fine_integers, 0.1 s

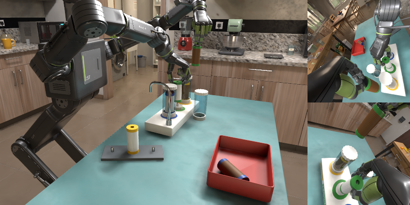R 501 27 161, 1 0 -100, 82 57 1, 30, tips 16 24 124, 24 70 125, 6 68 125, -11 43 56, -22 42 51. L 558 157 324, -1 -1 -100, -37 93 0, 6, tips 15 -33 124, 24 -55 125, 6 -54 125, -10 -42 56, -22 -42 51. Base. Camera 684 -932 432, -27 90 -35, 96 29 1
50089,2669,16128,14457,27777,104,3041,1580,2356,12434,2418,6988,12549,578,6806,12491,-1050,4271,5580,-2197,4178,5054,55812,15712,32397,5839,-30785,63,640,1521,-3291,12399,2363,-5482,12532,614,-5381,12508,-971,-4221,5623,-2176,-4154,5122,0,0,0

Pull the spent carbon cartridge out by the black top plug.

50125,2877,16122,14467,27776,78,1576,1619,3652,12136,2261,6237,12362,566,6196,12289,-1072,4295,5551,-2124,4095,5111,55820,15688,32407,5839,-30784,60,0,1555,-4488,12010,2210,-4828,12293,631,-4903,12306,-987,-4160,5643,-2141,-4156,5114,-21,-3,-4
